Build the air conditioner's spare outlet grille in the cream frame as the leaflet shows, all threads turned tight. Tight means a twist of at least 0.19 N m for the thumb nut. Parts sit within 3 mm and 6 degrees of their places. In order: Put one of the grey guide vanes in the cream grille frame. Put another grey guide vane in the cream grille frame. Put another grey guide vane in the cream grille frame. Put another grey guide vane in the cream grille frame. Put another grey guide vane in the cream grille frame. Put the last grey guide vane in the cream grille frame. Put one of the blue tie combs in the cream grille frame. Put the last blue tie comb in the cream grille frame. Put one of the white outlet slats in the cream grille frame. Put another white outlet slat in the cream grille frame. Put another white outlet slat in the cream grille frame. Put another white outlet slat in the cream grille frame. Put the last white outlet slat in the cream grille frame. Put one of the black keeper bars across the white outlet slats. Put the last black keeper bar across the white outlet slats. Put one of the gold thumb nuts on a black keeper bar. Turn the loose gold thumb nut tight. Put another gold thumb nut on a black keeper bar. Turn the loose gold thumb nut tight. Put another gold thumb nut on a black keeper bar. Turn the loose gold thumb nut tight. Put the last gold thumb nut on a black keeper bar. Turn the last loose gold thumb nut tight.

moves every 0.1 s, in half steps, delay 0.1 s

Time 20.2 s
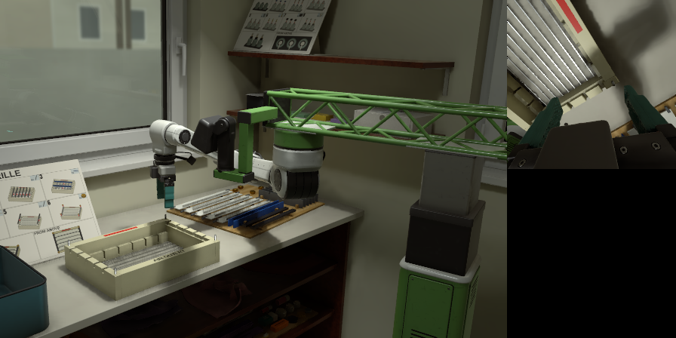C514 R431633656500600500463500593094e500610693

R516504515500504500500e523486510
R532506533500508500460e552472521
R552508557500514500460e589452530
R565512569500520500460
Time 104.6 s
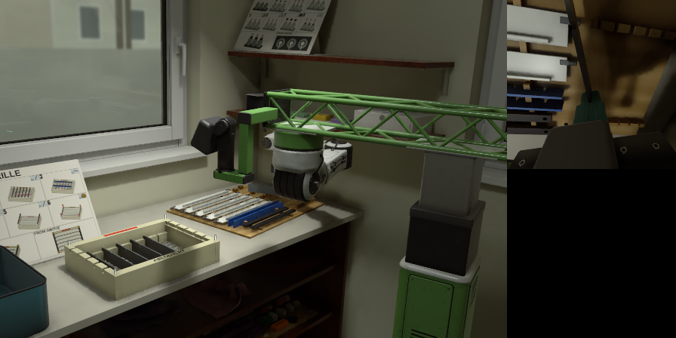C514 R536656766504600505535493593003e577597688

R442486438497468500500e515488491
R441486433497464500500e512490492
R441484430497462500500e511490493
R442482428496462499500e507490495
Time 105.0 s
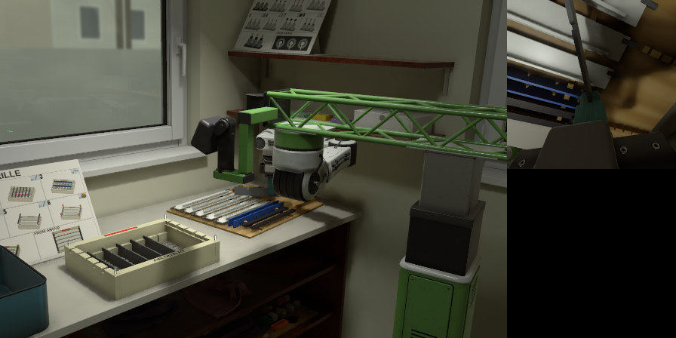C514 R524653753503600505512495599003e580594686

R445476431498462499500e500486500
R446484429498460499500e501490498
R449480429497460500500e497484500
R451480430497462500500
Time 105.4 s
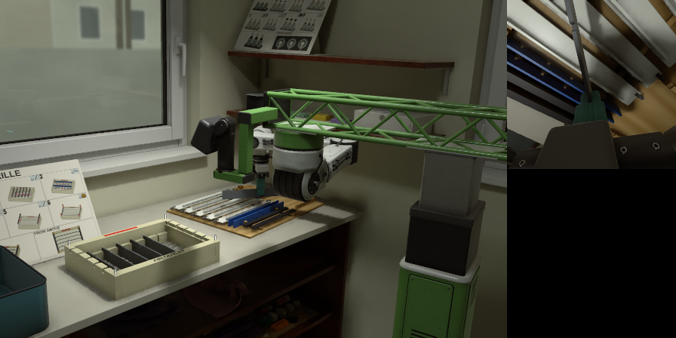C514 R511649736503600505480496598003e581591686

R451480430497462500500
R453480430497460500500
R455480431498460499500e488484506
R456480430498462499500
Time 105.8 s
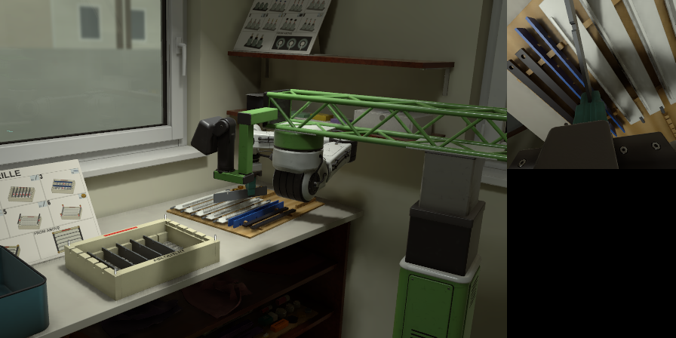C514 R501645721502600504453497588003e580589686

R456480430497462500500
R458482431497460500500
R457482432498460499500
R457482432498462499500e469484514
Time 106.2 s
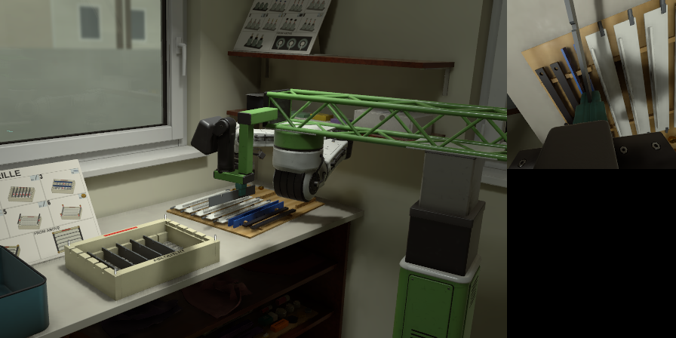C514 R492641707501600504429498571003e576587688

R455482431497462500500e466482514
R455482431497462500500
R455484434497460500500
R455486434497460500500
